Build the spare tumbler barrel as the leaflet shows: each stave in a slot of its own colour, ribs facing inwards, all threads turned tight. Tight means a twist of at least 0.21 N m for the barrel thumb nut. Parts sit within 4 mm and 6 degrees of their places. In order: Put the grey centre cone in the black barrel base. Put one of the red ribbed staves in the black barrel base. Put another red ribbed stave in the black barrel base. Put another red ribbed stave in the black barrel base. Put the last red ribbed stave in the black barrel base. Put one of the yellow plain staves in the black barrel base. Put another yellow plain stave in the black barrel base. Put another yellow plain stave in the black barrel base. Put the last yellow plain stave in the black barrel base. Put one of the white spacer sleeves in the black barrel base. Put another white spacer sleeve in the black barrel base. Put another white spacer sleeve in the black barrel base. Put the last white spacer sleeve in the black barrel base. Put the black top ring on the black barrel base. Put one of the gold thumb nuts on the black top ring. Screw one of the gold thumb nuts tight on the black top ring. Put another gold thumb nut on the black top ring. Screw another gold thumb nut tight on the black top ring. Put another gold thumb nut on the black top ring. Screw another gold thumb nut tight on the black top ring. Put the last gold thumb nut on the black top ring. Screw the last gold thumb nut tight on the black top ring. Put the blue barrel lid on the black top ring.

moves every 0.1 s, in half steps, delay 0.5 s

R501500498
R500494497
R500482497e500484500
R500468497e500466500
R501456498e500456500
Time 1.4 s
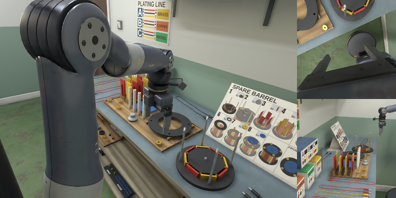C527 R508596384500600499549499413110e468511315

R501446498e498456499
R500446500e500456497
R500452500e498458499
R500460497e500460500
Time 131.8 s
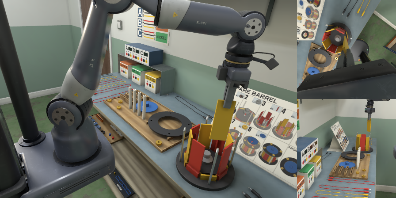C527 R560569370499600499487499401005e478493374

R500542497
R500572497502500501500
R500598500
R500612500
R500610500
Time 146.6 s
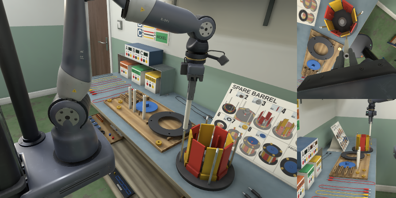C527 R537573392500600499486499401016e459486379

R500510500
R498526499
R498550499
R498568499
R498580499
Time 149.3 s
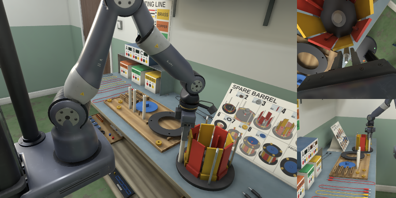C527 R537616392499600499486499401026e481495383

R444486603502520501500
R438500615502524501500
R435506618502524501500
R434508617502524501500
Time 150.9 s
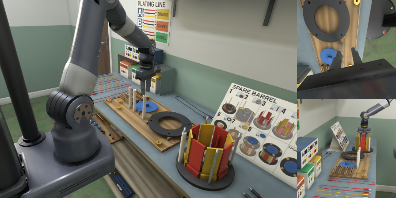C527 R497602466500600499439499420032e460493409

R471522555502512501500
R484524530502506501500
R492514511
hold
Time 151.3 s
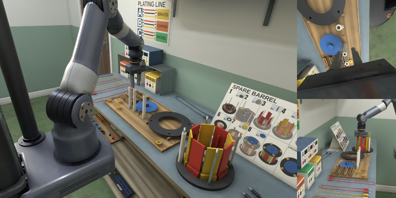C527 R484604491500600499426499433032e458501425

hold
hold
R501498498
R501500498
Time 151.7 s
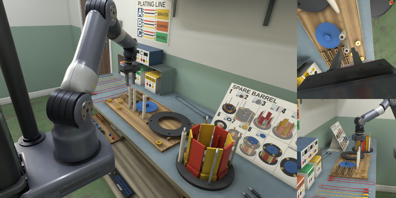C527 R477608505500600499420499440032e456508434

R501516498
R502532497
R502536497
R500532497
R500518497
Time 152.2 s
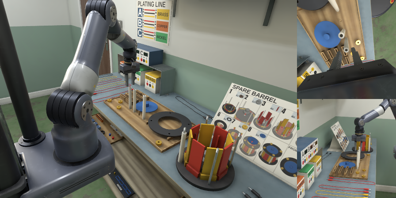C527 R476609506500600500420500440032e456508435

hold
hold
R500498497500500500468
hold
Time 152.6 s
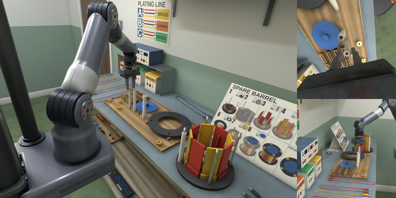C527 R477615506500600500420500440032e457510437

hold
hold
hold
hold
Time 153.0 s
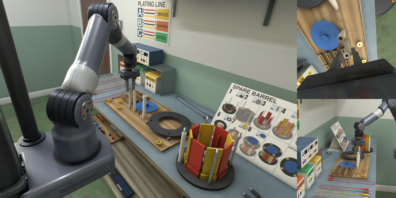C527 R477617506500600500420500440031e457511438

hold
hold
R500496497
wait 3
R501480496
R501458496
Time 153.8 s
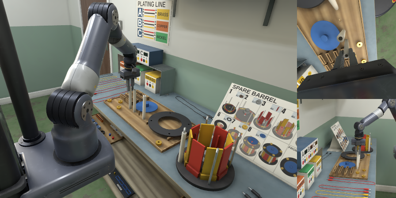C527 R477617506500600500420500440016e457511438

R500438497
R500426497
R502406494500502500500
R506386492
R512380487500502500500
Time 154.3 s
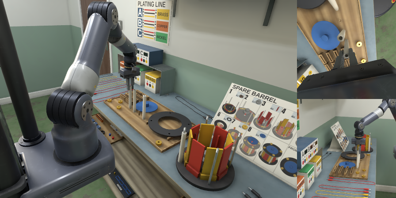C527 R477614505500600500420500440016e457510437

R522386476500504500500
R541414456500510500500
R562442434500516500500
R579468416500520500500
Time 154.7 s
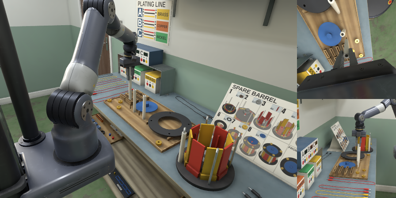C527 R477596505500600500419500441016e455505431

R589484409497522500500
R592492406497522500500
R593492404498522499500
R592490406500522497500
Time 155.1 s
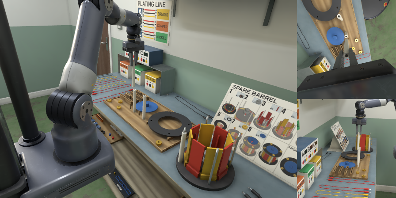C527 R484575498500600501416500445016e455498422

R592490406498524499500
R593492404500524500500
R592492406500522500500
R592492406498522499500
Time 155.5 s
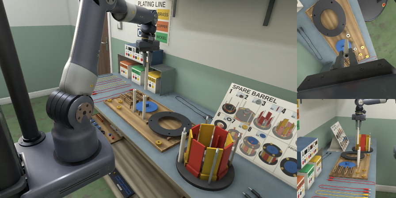C527 R503572479499600500408499460016e459493410

R592492406498522499500
R592492406498522499500
R592492406498522499500
R591492407498522499500
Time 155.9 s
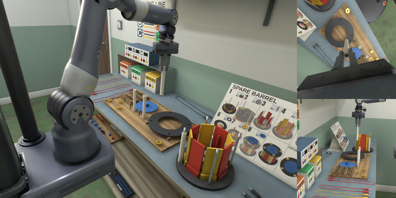C527 R523570458499600500403499476016e464491402

R587494410500522500500
R577500420500520500500
R564504435498516499500
R545504454498512499500
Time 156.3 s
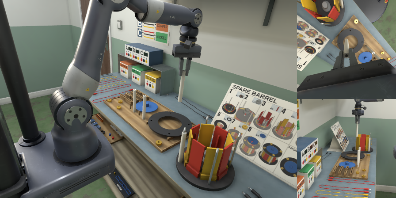C527 R542568438499600500400499493016e471492396

R529504469498508499500
R514504483
hold
R498498499501500498500
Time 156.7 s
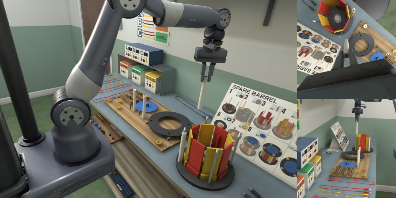C527 R560568420499600500400499509016e481496392

hold
hold
hold
hold
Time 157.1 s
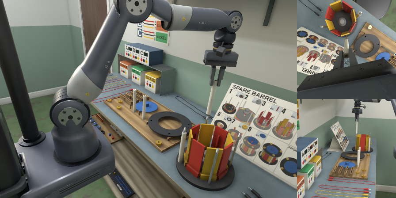C527 R566569414499600499401499513016e486499390

R497498500
hold
R497500500
hold
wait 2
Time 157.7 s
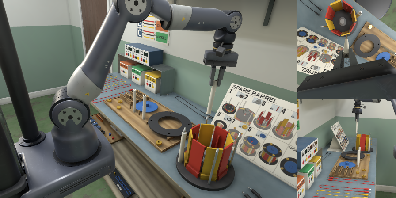C527 R566569414499600499401500513016e486499390

R498500499
R497504498
R497506498
R500506497
R500508497
R498508499
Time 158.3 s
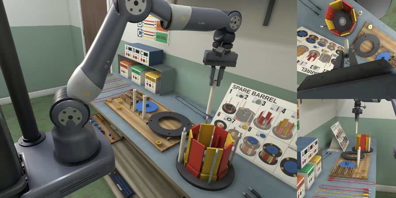C527 R566569415499600499401500513016e486499390

R498508499501500498500
R498510499
R498508499
R498508499
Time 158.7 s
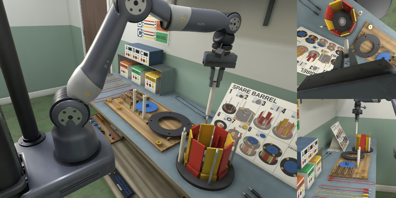C527 R566570414499600499401500513016e486499390

R498506499
hold
R498500499
hold
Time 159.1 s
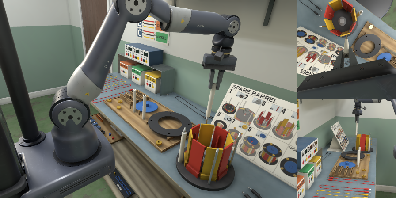C527 R566573414500600500401500513016e486499390

hold
R498516499
R498538499
R498562499
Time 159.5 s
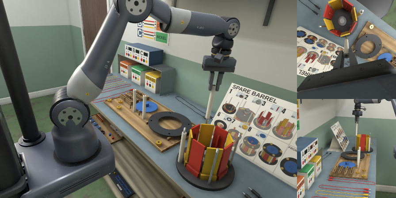C527 R566574414500600500401500513016e486499390

R498576499
R498582499
R498582499
R498584499
R498582499
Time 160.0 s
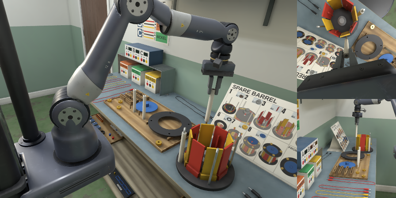C527 R566580414500600500401500513016e487499390

R498574499
R498562499
R498544499
R498526499
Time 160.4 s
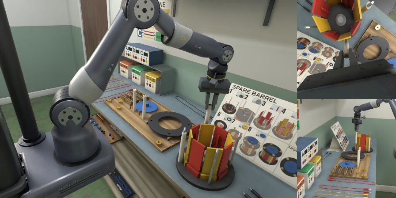C527 R566598414500600500401500513016e492503392

R497512498
hold
hold
R498500499500500500510
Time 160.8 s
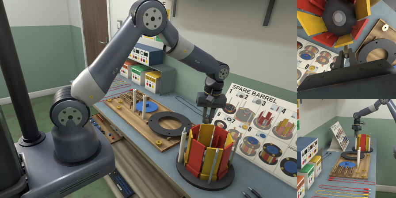C527 R566613414500600500401500513016e497508394

R498500499500500500509
hold
hold
hold
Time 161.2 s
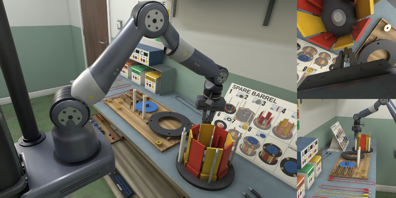C527 R566616414500600500401500513016e499509394

hold
R498480499
R498458499
R494434501
R489422509
R469432530500498500500
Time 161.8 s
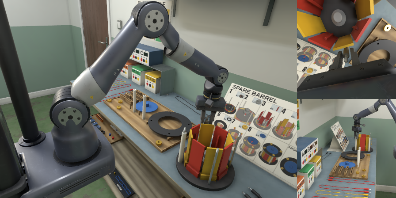C527 R565616414500600500401500513025e499509394

R448456549500494503503
R428478569502492501500
R415494582500494500500
R410504585500494500500
